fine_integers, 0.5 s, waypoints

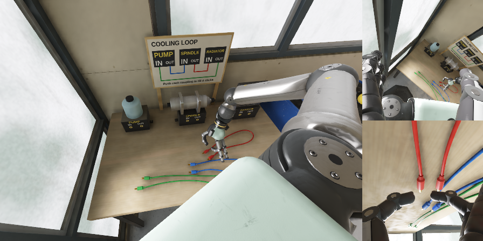R 348 -404 893, -8 37 -93, -100 -7 6, 23, tips 0 -21 129, 23 101 131, 0 20 130, -23 102 129. L 186 227 1621, 77 -18 -62, 8 -92 37, 126, tips 0 76 145, 23 -74 147, 0 -74 147, -23 -74 147. Base. Head -36 49. Camera 114 -47 1568, 53 -39 -75, -59 -81 0
34785,-40397,89277,-20967,19838,4662,2332,0,-2134,12891,2303,10088,13076,0,1969,13019,-2303,10237,12945,18576,22658,162130,25512,3360,11737,12610,0,7573,14486,2303,-7408,14653,0,-7408,14653,-2303,-7408,14653,0,0,0,-6281,8491

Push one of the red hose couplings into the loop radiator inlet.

34778,-40189,88631,-20909,19780,5147,2360,0,-2194,12867,2303,10267,12861,0,2005,13034,-2303,10236,12963,18560,22665,162132,25503,3359,11743,12610,0,7574,14486,2303,-7408,14653,0,-7408,14653,-2303,-7408,14653,12,14,1,-6278,8491
